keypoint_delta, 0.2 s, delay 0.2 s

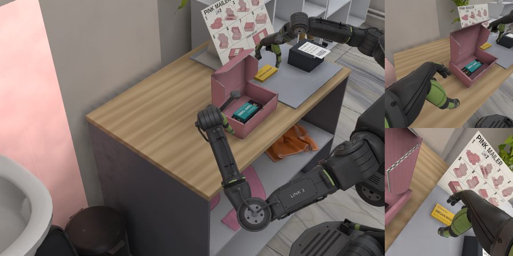R 287 1068 1620, 0 100 -1, -76 1 65, 72, tips 15 3 124, 24 90 125, 6 90 126, -10 40 65, -22 39 60. L 91 1042 1206, 49 82 29, 51 0 -86, 69, tips 15 -4 124, 24 -89 125, 6 -89 125, -10 -40 66, -22 -39 60. Base. Camera 1175, -1 66 75, 100 1 0

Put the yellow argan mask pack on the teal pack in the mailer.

R496533540500502497495500505t500500500i500500500m500500500r500500499l501500500 L500500500503500496498500504t500500500i500500500m500500500r500500500l500500500 B500500500
